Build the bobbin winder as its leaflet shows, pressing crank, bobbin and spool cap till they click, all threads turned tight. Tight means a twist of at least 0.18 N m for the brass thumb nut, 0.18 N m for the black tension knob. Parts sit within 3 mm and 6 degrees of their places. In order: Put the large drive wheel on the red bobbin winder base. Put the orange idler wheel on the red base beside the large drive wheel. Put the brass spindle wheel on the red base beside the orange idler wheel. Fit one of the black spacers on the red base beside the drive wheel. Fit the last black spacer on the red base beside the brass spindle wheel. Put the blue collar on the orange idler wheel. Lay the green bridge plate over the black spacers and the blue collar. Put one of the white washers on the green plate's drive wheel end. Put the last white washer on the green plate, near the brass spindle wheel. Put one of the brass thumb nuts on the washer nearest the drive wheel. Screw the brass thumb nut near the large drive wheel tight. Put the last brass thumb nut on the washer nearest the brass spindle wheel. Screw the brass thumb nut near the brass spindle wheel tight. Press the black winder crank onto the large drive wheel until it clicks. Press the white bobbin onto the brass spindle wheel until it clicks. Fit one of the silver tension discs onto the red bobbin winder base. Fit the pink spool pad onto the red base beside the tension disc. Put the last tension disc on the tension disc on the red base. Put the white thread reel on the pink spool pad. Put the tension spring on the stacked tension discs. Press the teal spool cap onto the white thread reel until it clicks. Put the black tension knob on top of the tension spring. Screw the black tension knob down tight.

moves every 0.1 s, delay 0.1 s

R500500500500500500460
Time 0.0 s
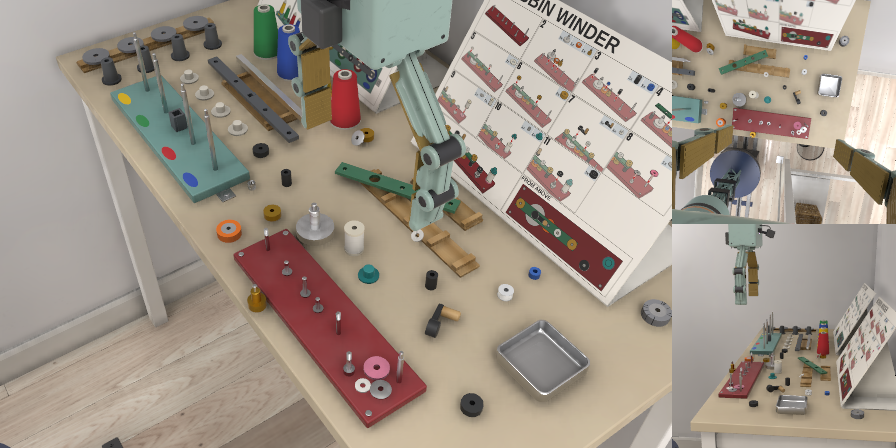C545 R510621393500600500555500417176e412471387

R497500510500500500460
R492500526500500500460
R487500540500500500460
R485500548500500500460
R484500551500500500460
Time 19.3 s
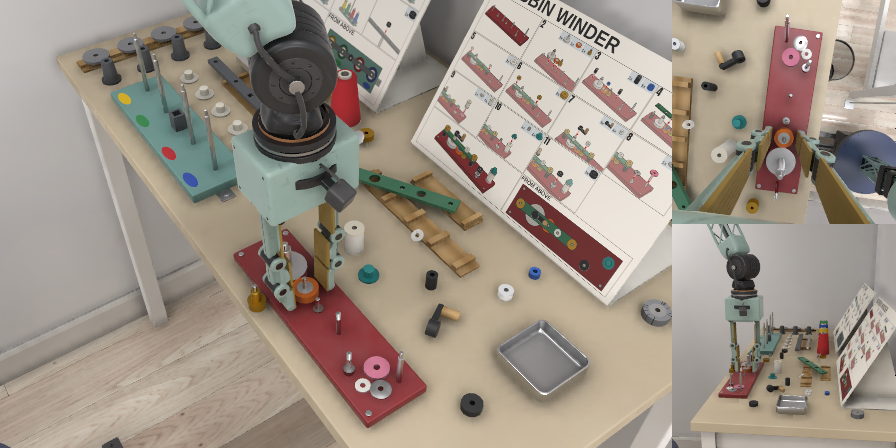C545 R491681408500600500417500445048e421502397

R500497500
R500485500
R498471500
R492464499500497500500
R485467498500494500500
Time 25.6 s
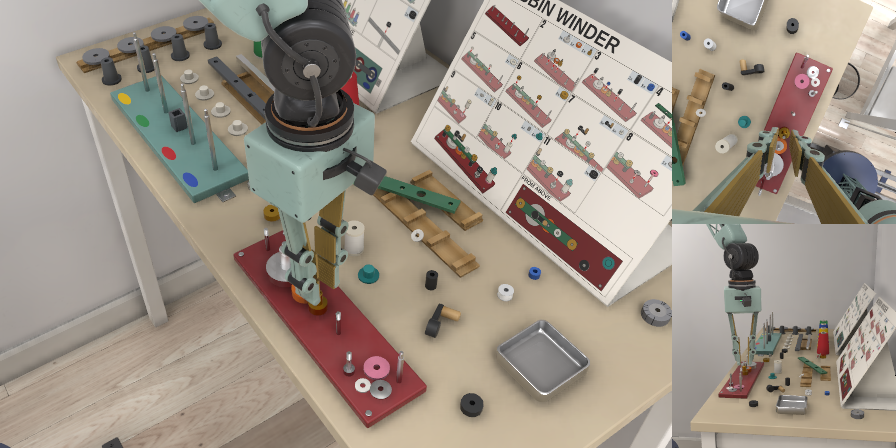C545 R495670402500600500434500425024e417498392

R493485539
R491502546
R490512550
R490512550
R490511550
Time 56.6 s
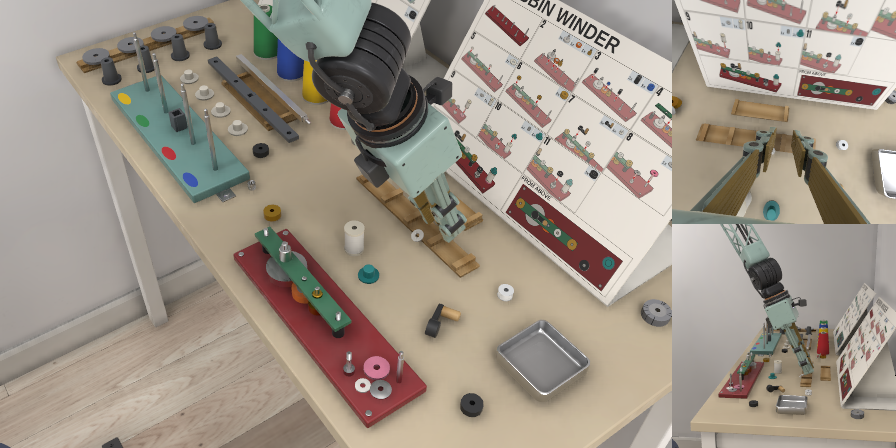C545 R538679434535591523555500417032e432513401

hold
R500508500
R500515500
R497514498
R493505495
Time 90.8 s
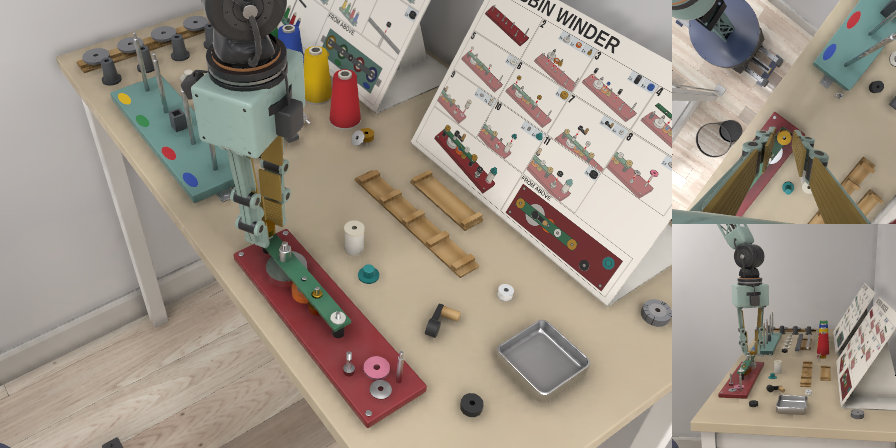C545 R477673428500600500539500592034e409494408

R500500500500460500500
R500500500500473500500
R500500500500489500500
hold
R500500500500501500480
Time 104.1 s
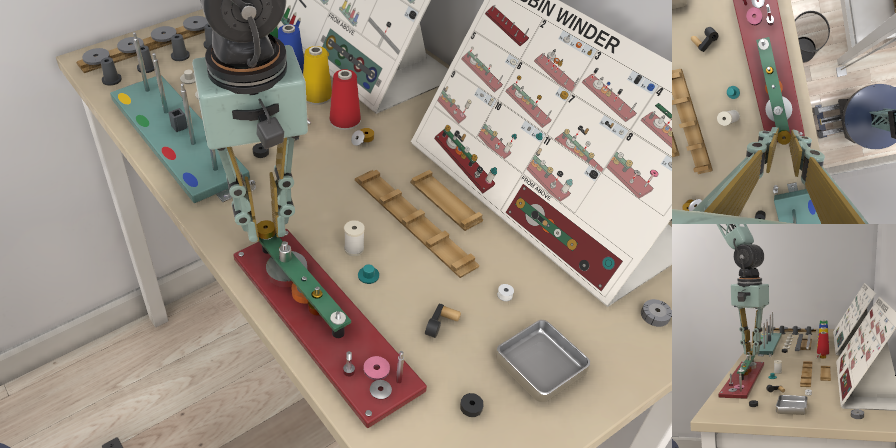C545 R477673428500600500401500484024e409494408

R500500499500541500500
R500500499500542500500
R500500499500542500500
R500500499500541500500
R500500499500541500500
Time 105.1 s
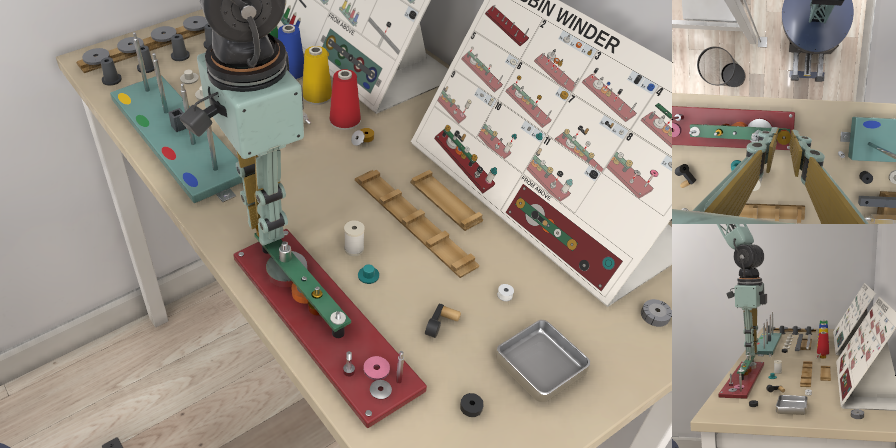C545 R477673428500600500452500588024e409494408

hold
R500500499500499500510
hold
hold
hold
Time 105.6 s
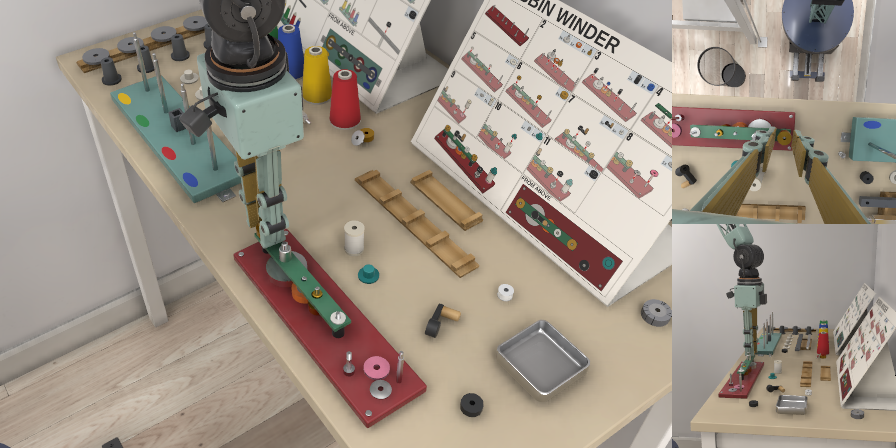C545 R477673428500600500452500588033e409494408

R500500501500497500500
R500500501500483500500
R500500500500467500500
R500500500500459500500
R500500500500458500500
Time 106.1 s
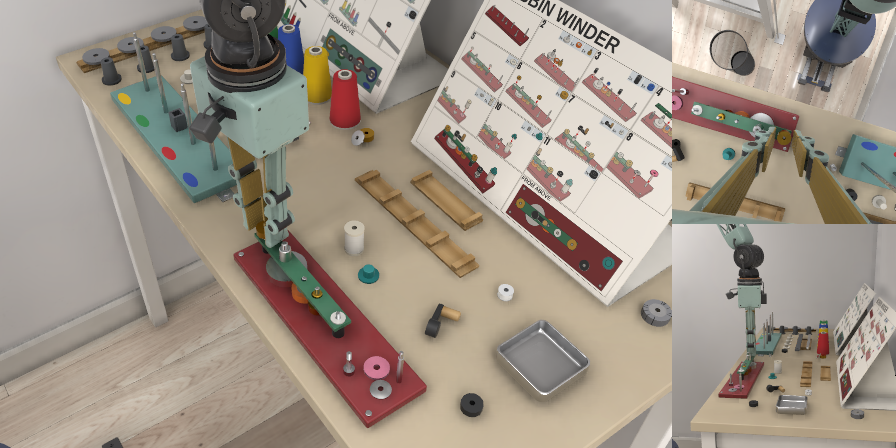C545 R477673428500600500426500568034e409494408

R500500500500458500500
R500500500500459500500
R500500500500459500500
R500500500500459500500
R500500500500459500500
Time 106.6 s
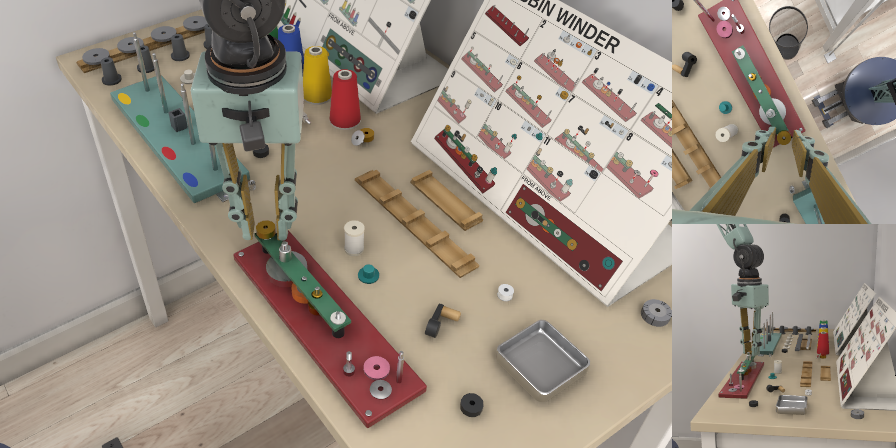C545 R477673428500600500400500496034e409494408

R500500500500459500500
R500500500500458500500
R500500500500458500500
R500500500500459500500
R500500500500459500500
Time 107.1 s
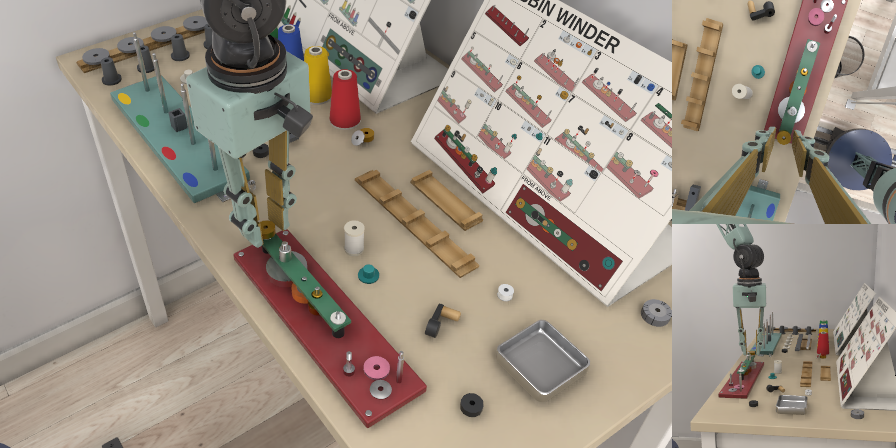C545 R477673428500600500427500432034e409494408

R500500500500459500500
R500500500500459500500
R500500500500459500500
R500500500500459500500
R500500500500458499500
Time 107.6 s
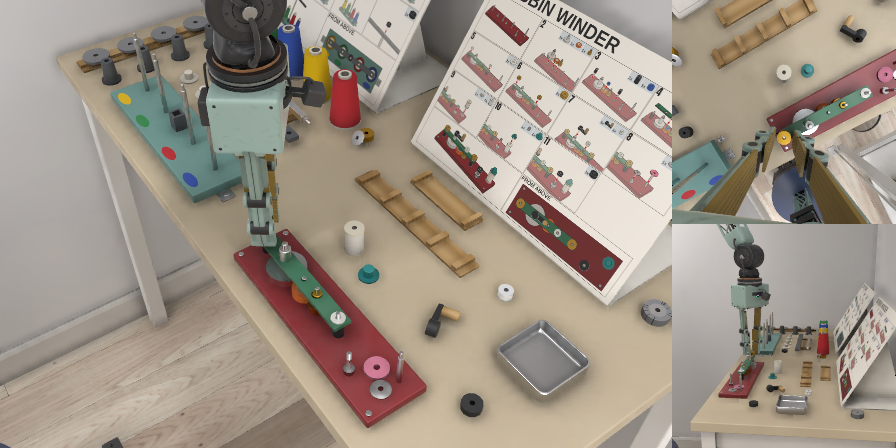C545 R477673428500600500495500400034e409494408

R500500500500458499500
R500499500500459500500
R501500500499459500500
R500500499500459500500
R500500500500459500500
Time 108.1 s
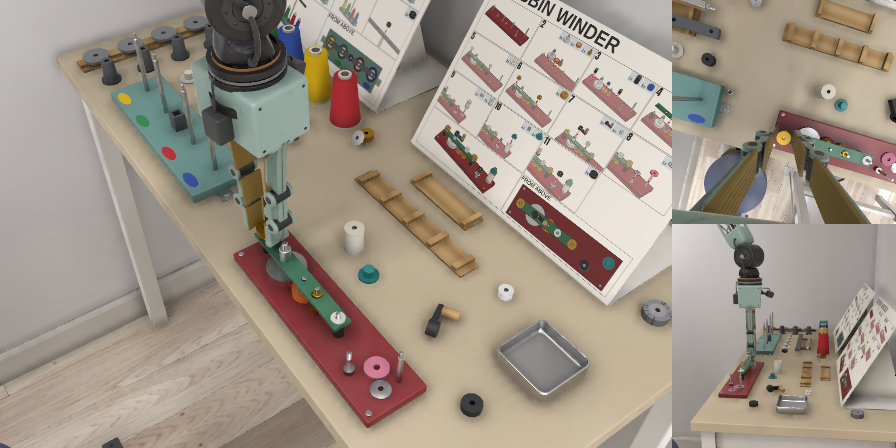C545 R477673428500600500567500426034e409494408

R500500500500459500500
R500500501500458500500
R500500499500459500500
R500500500500459500500
R500500500500459500500
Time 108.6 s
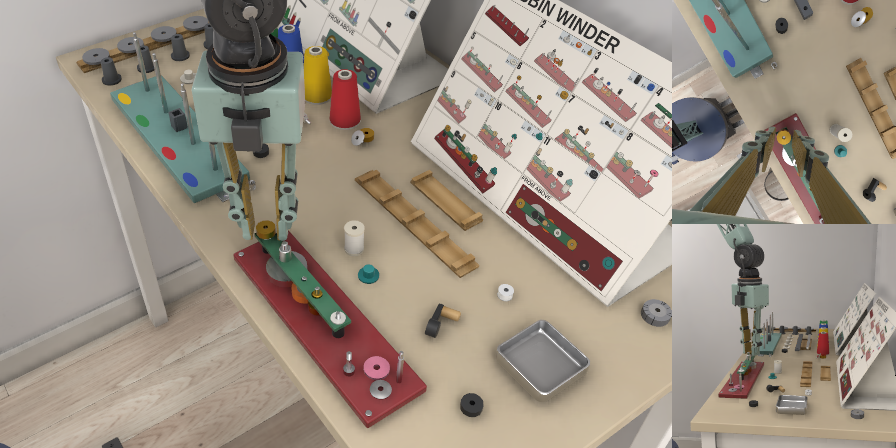C545 R477673428500600500600500503034e409494408

R500500500500462500500
R500500500500476500500
R500500500
R500500500500499500500
R500500500500500500480
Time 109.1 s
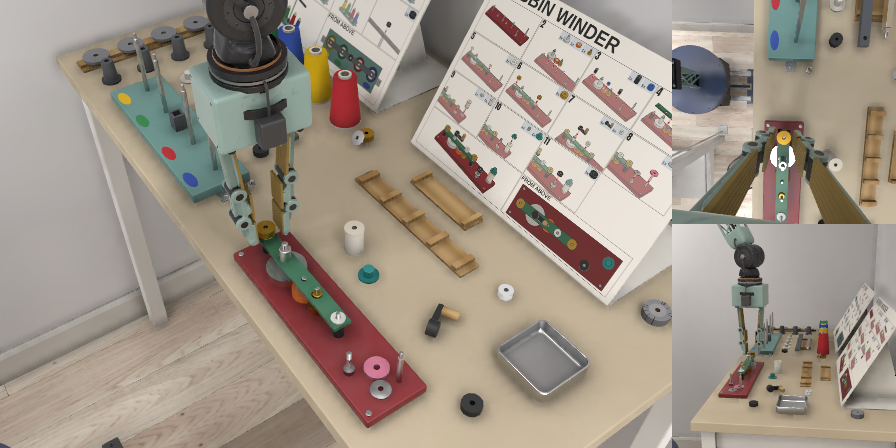C545 R477673428500600500589500546034e409495408

hold
hold
hold
hold
hold
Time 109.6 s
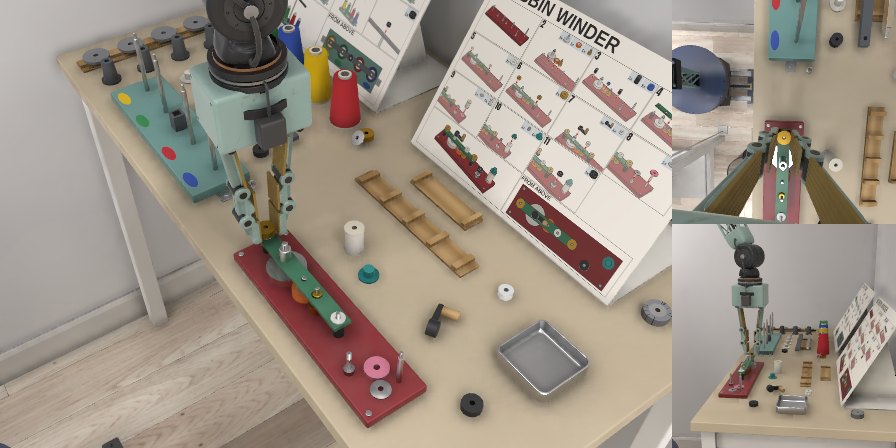C545 R477673428500600500588500547024e409495408

R500500500500503499500
R500500500500518499500
R500500500500533500500
R500500500501539500500
R500500500500540500500
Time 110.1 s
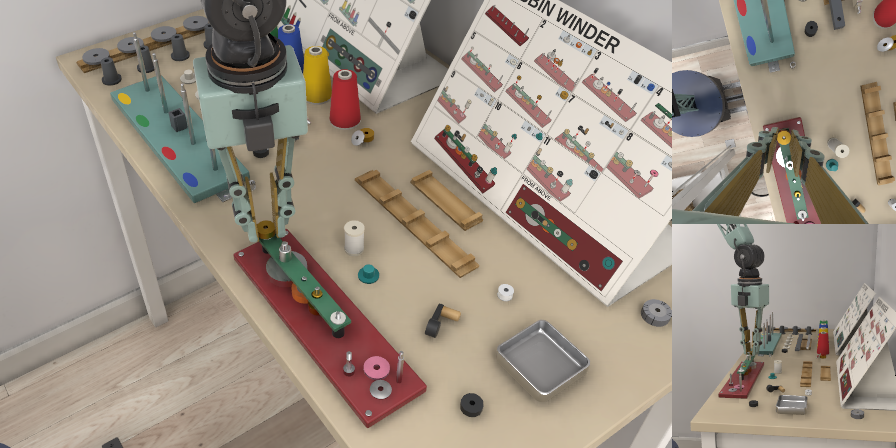C545 R477673428500600500599500515024e409494408

R500500500500541500500
R500500500500540500500
R500500500501540500500
R500500500500540500500
R500499500500541500500
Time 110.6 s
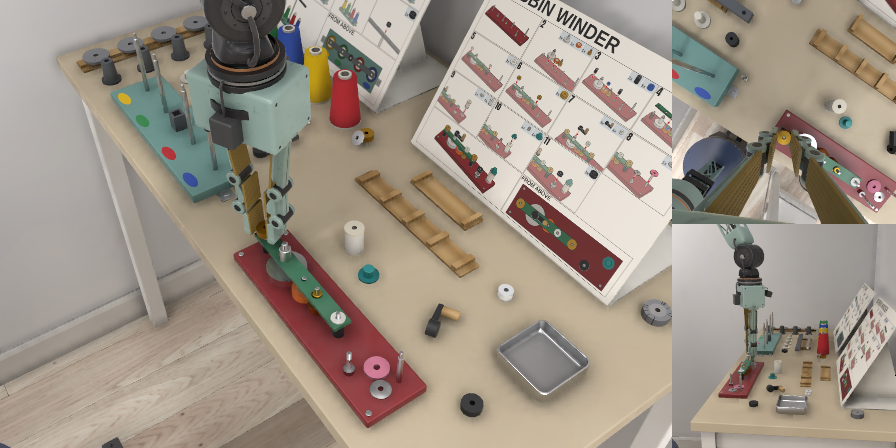C545 R477673428500600500582500443024e409494408

R500499500500541500500
R500499500500540500500
R500499500500540500500
R500499500500541500500
R500499500500541500500
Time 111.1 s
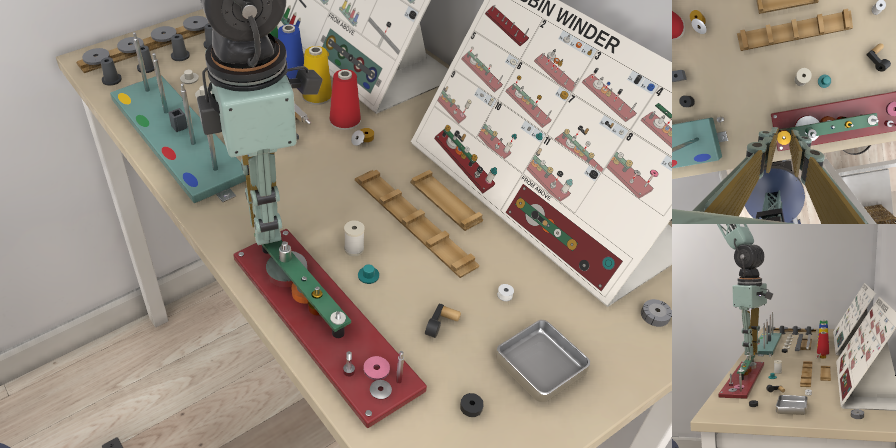C545 R477673428500600500519500402024e409494408

R500499500500540500500
R500499500500540500500
R500499499500541500500
R500499499500541500500
R500499499500541500500
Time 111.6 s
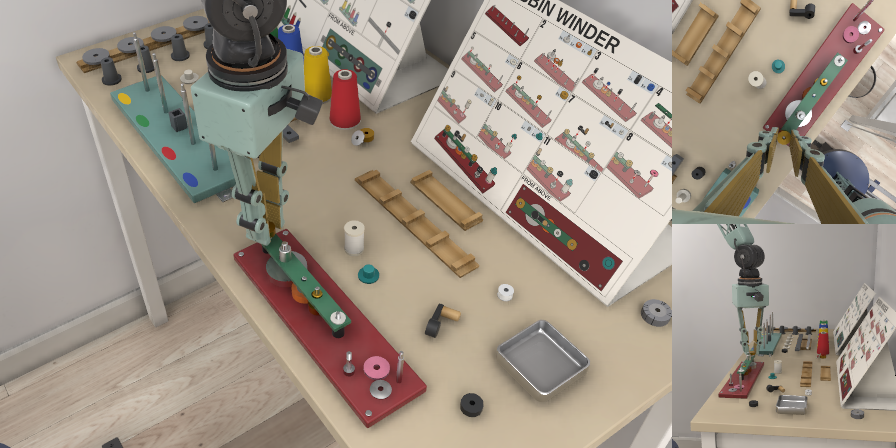C545 R477673428500600500446500416024e409495408

R500499500500541500500
R500499499500541500500
R500499499500541500500
R500499499500541500500
R500499500500541500500
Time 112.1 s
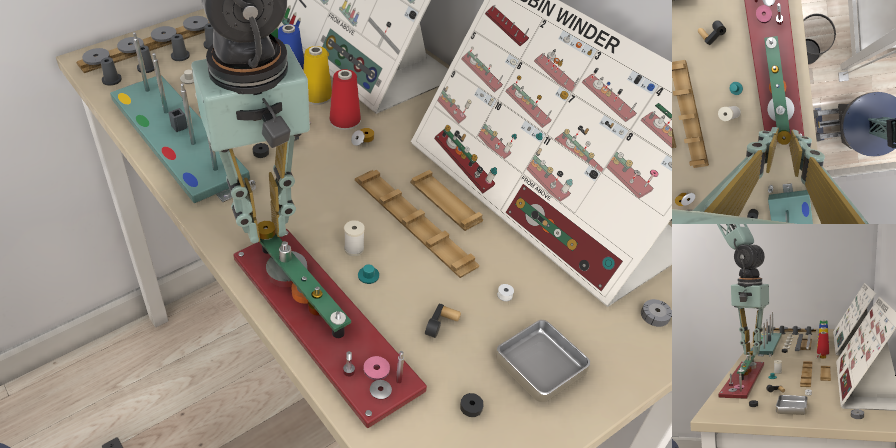C545 R477673428500600500405500469024e409495408

R500499500500539500500
R500499500500526500500
hold
hold
hold
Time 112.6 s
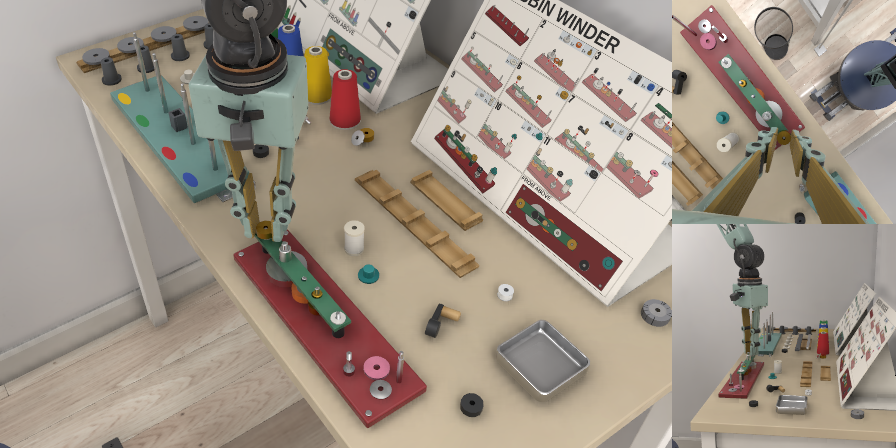C545 R477673428500600500402500520026e409494408

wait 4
R500499500500500500512
hold
hold
hold
R502493502500499500500
R504481505500495500500
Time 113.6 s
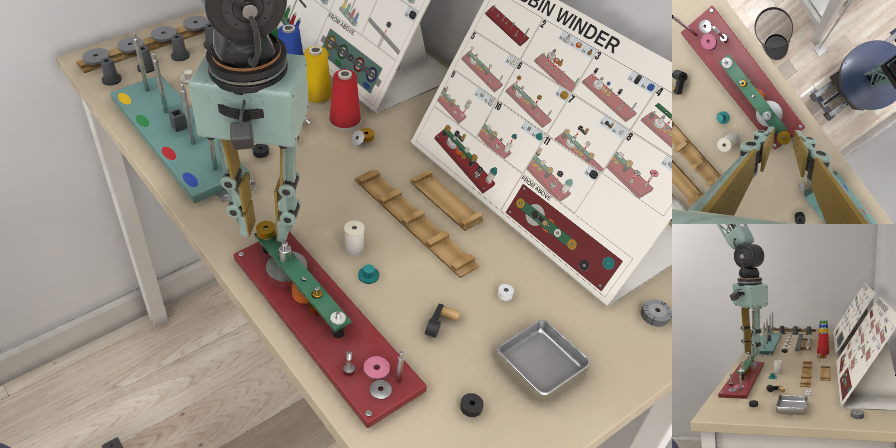C545 R477673428500600500402500520038e409494408

R510480514500486500500
R519493526500475500500
R527505535499467500500
R528508537500464500500
R528507536501464500497
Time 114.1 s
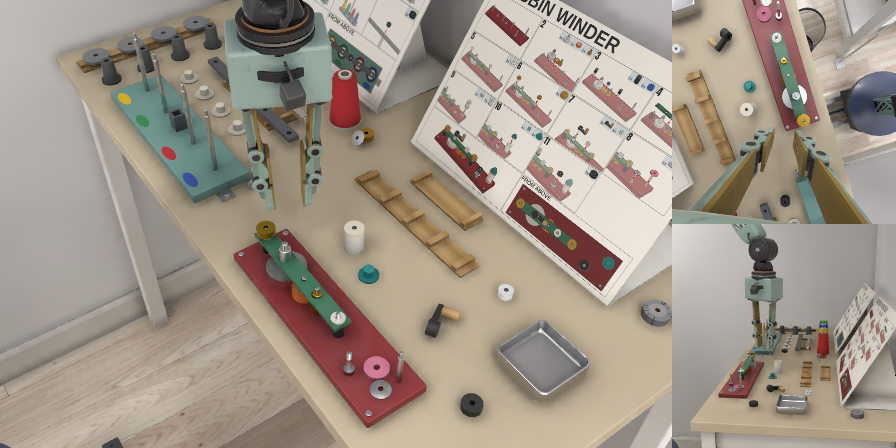C545 R487668440500600499402500480038e410496413

R528507535501465499500
R528508537501465499500
R528507537501465499500
R528508536501465499500
R528507536502464498500
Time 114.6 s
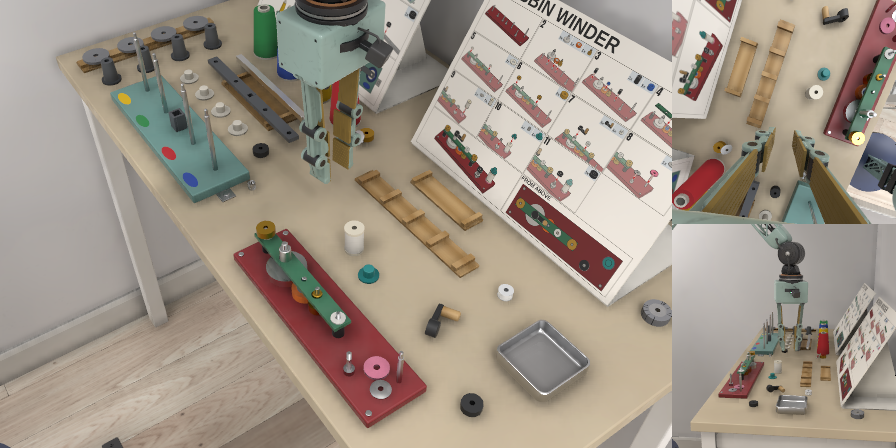C545 R500671457499600499430498428035e420508424

R527508536502465498500
R527508536502465499500
R524509539501468499500
R519510542501475498500
R512510542502484498500
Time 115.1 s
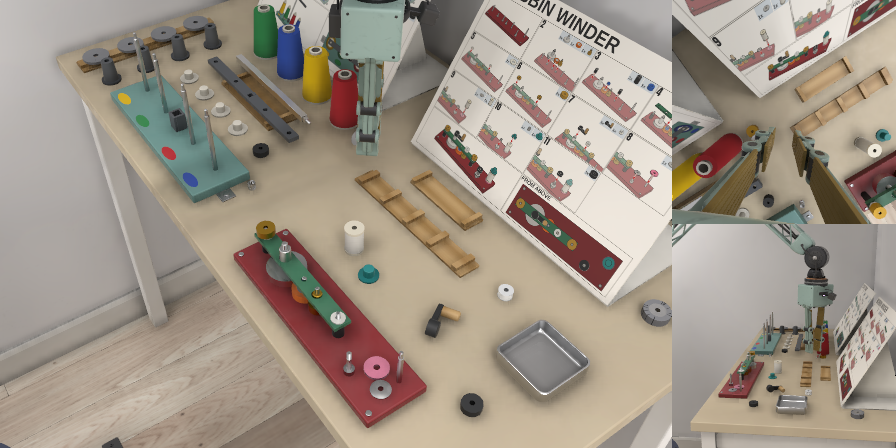C545 R516675479498600499493499400035e429522436

R507510538502493498500
R503508527
R500504513
hold
hold
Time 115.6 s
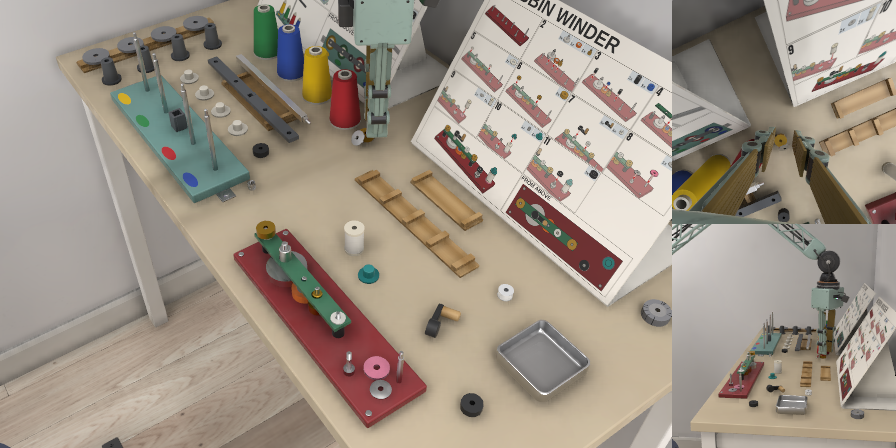C545 R518679493499600499503499400035e432531445

hold
hold
R501509502500500500500
R501517504
R500518504
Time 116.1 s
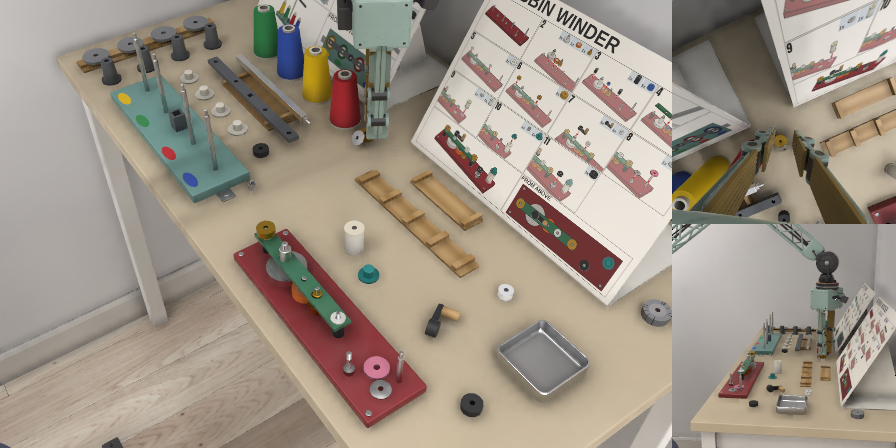C545 R518681493500600500503500400035e432530445

R497510501
R497505500
hold
hold
R500500500500500500481
hold
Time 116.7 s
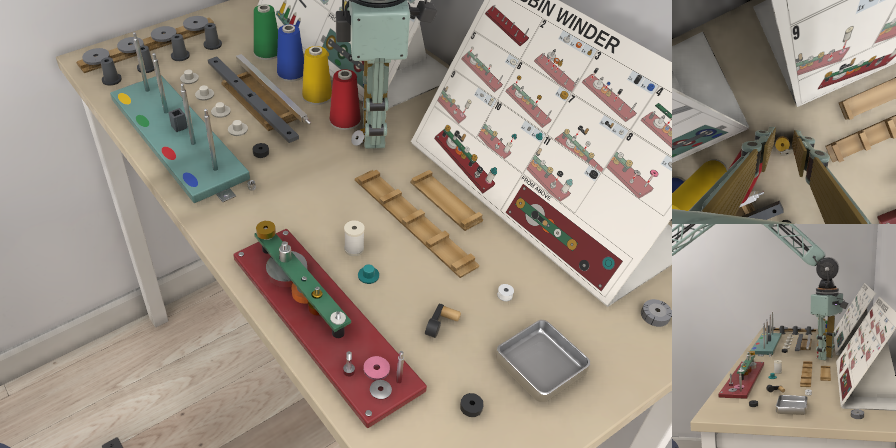C545 R518685494500600500503500400035e433533447

hold
hold
hold
hold
hold
R504499500
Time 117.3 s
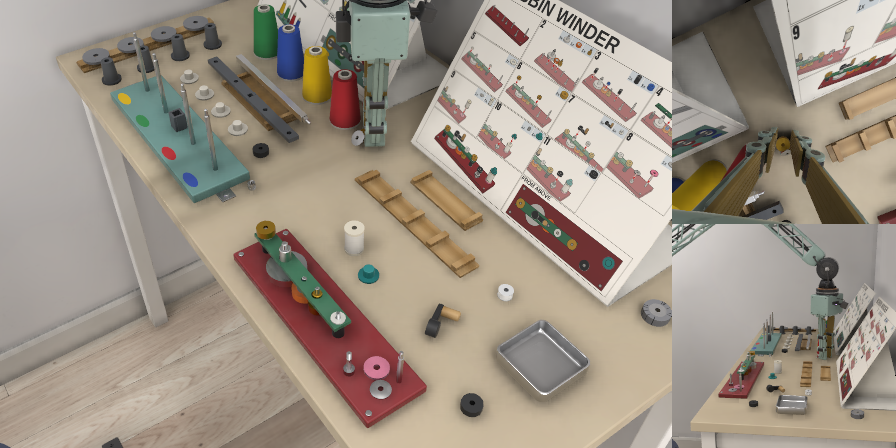C545 R518685494500600500503500400025e433533447

R508499501
R510499501
R509497500
R505485494500498499500
R499473485500496499500
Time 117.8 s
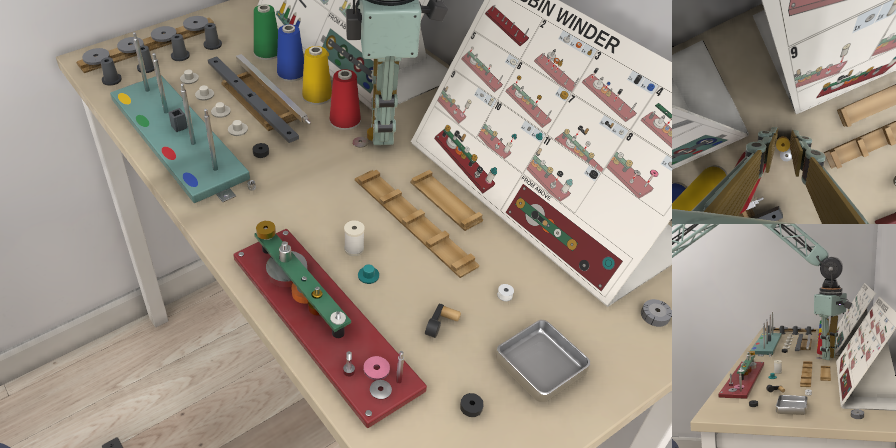C545 R521685494500600500503500400025e435535447

R494474468501491500500
R492486454500486501500
R491494447500483501500
R490493446499483501500
R490492446498484501500
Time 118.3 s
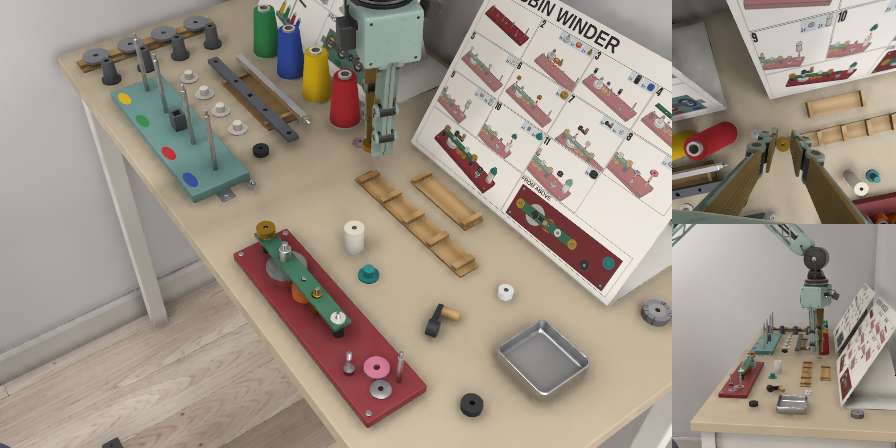C545 R518675473501600502526501403025e430522434

R490493447498484502500
R491494446498484501500
R491494446498484501500
R490493446498484501500
R490493447498484501500
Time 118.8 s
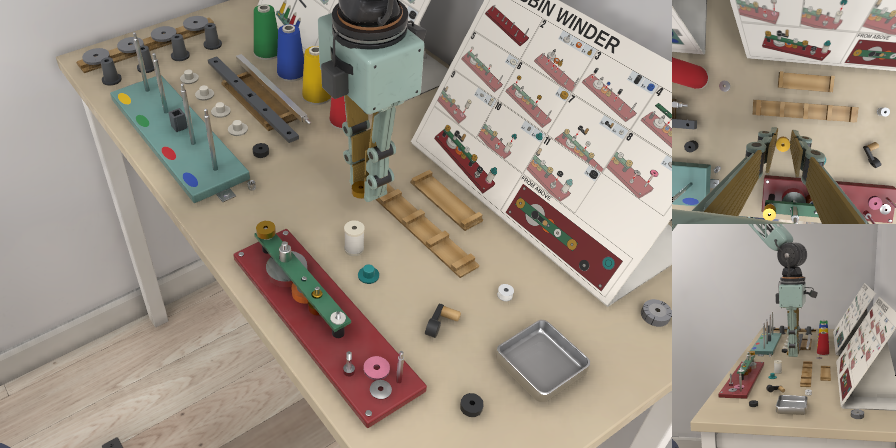C545 R512671445501600502554501416025e426511418

R490494447498483501500
R491494447498483501500
R491493446498484501500
R491494446498484501500
R491493446498484501500
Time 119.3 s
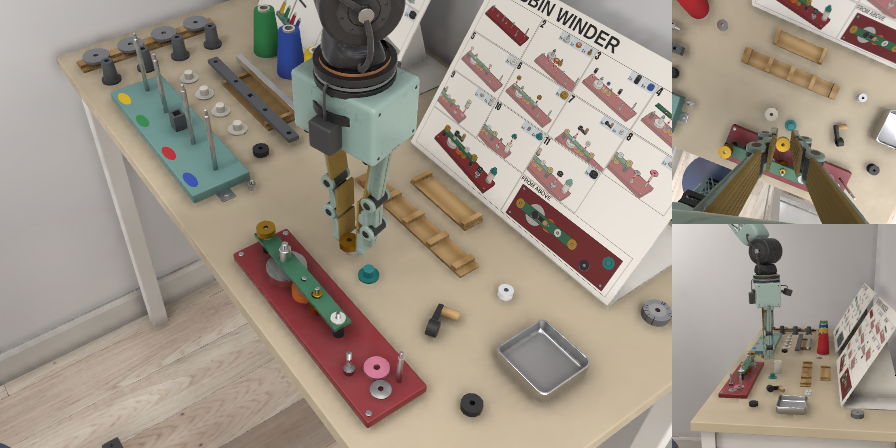C545 R507668416501600501577500436025e422503401

R491495449498484501500
R492502459498487501500
R496509471498492501500
R498510485498496501500
hold
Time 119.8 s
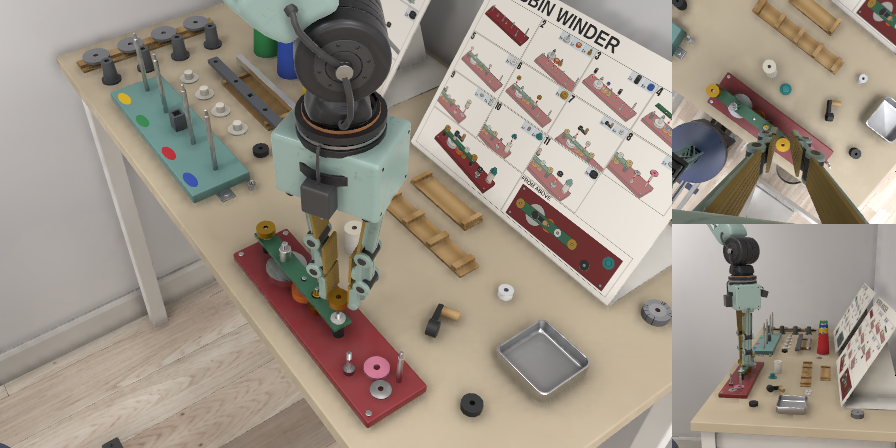C545 R503669394500600501589501455025e420500388

hold
hold
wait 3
R500501500
hold
hold
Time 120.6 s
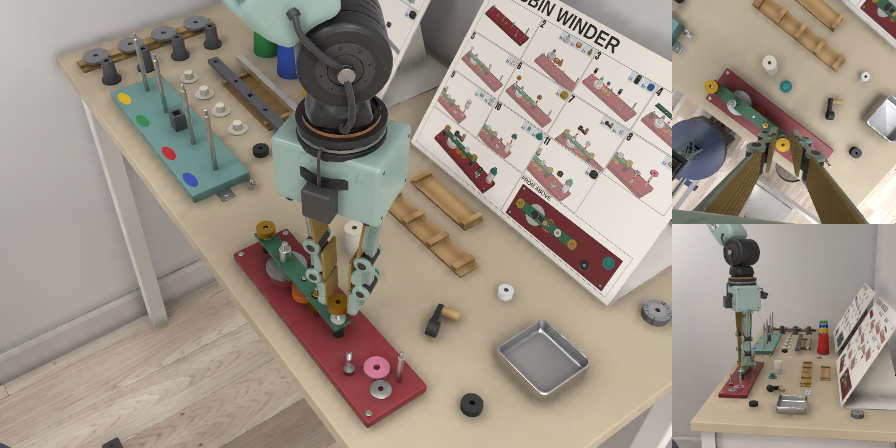C545 R503669394500600500589500455025e421501388

hold
R501501500
R501504500
R500509500
R499511500
R500508500
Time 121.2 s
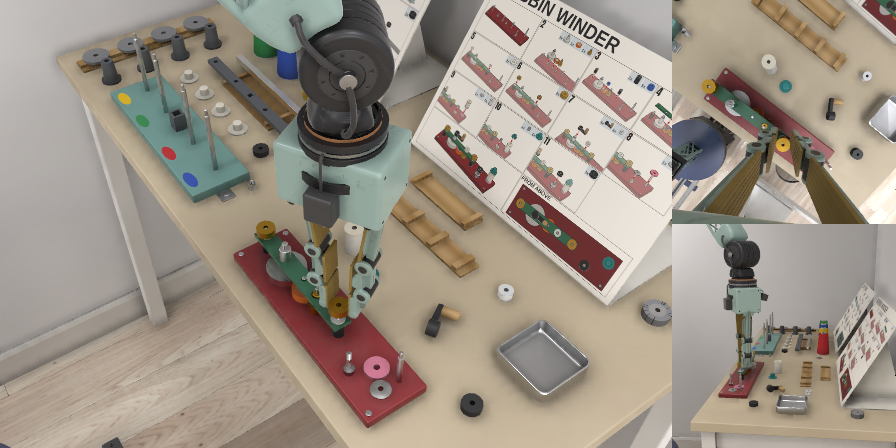C545 R503671394500600500589500455025e422502388

hold
hold
R500500500500500500510
R500500500500500500508
hold
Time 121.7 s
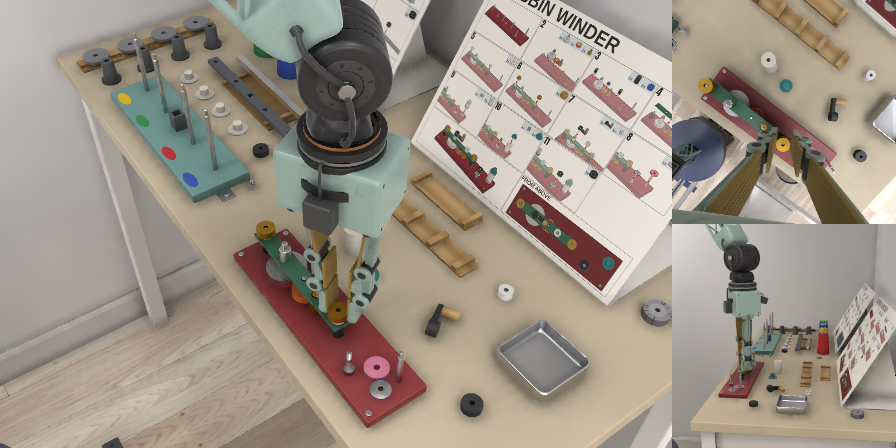C545 R503673394500600500589500455026e423502388

hold
R499501497
R496501492
R496500491
hold
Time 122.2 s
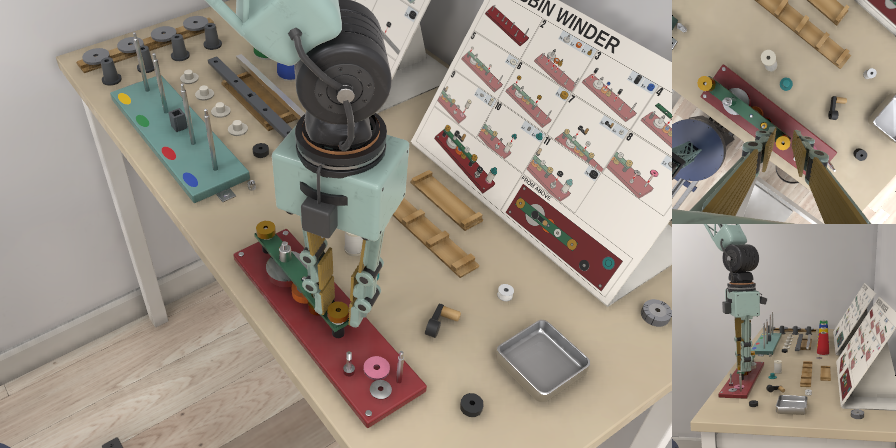C545 R502674393500600500590500455034e423502388

hold
hold
R499500500500500500480
hold
hold
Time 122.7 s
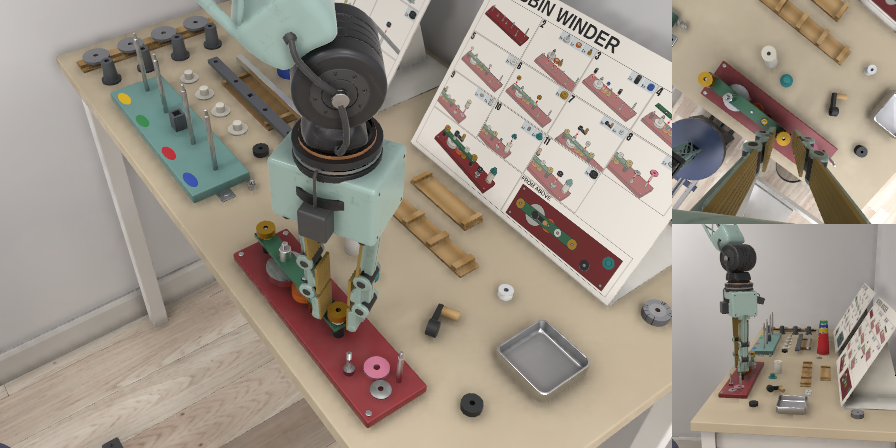C545 R502673392500600500589500455034e422502387

hold
hold
hold
R500500500500509500500
R500500500500525500500
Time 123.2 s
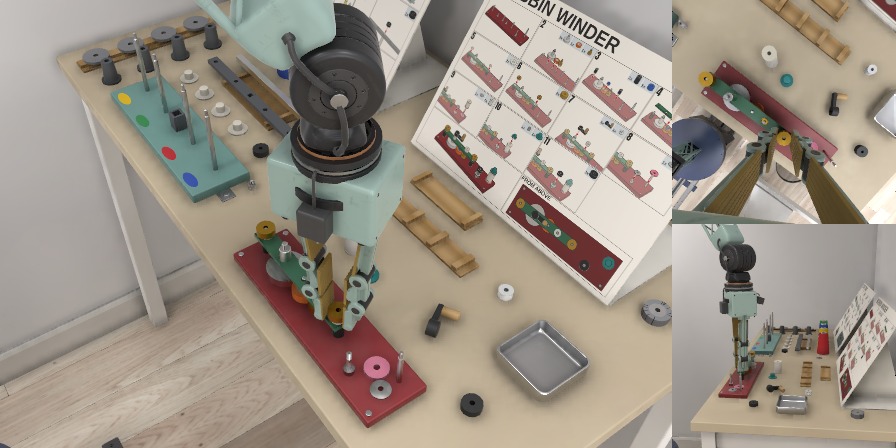C545 R502673392500600500589500455025e422502387

R500500500500537500500
R500500500500540500500
R500500500500540500500
R500500500500541500500
R500500500500541500500
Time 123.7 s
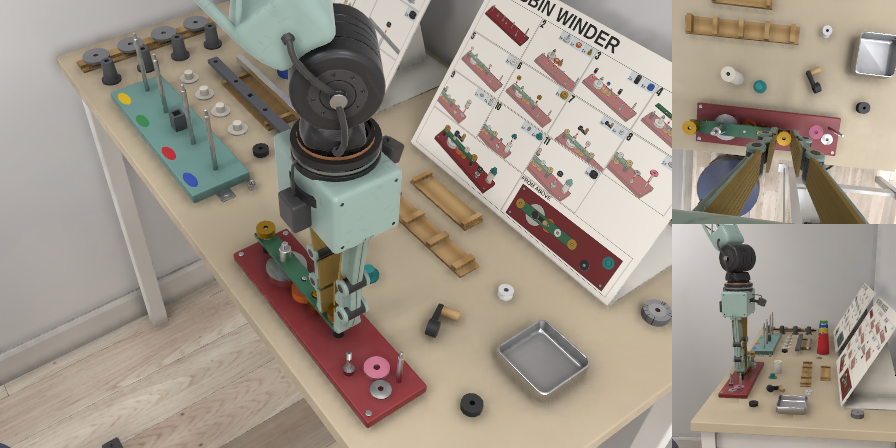C545 R502673392500600500546500411025e422502387

R500500500500540500500
R500500500500540500500
R500500500500541500500
R500500500500541500500
R500500500500540500500
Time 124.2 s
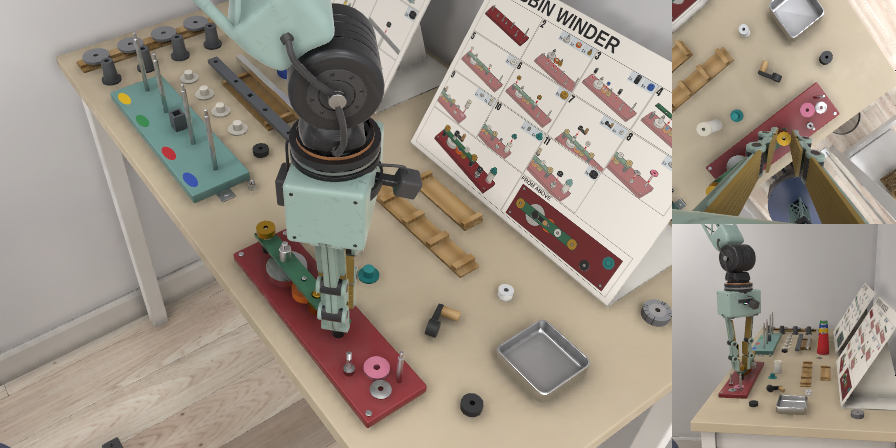C545 R502673391500600500472500404025e422502387

R500500500500540500500
R500500501500541500500
R500500501500540501500
R500500500500540501500
R500500500501541500500
